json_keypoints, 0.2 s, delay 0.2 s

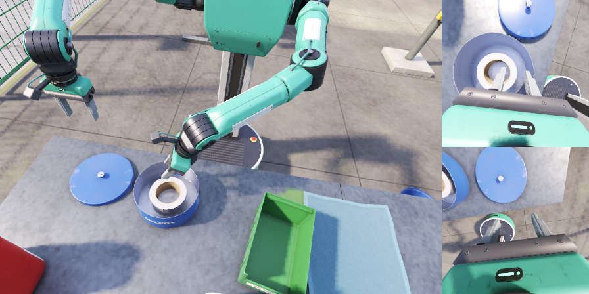R 659 -430 218, 0 1 -100, 0 -100 -1, 70. L 734 -160 117, 5 -46 -89, -99 -12 1, 40. Camera 1126 0 755, -62 -1 -78, -14 99 9
{"right": {"points": [659.1, -431.0, 338.2, 658.8, -385.4, 218.5, 659.2, -474.9, 217.8]}, "left": {"points": [729.0, -104.8, 222.9, 704.7, -164.0, 117.1, 764.3, -156.8, 116.4]}}

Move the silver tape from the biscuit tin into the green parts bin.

{"right": {"points": [658.3, -430.4, 339.0, 658.1, -384.8, 219.4, 658.5, -474.4, 218.7]}, "left": {"points": [727.8, -106.2, 221.3, 706.3, -165.8, 115.5, 762.8, -158.3, 115.2]}}
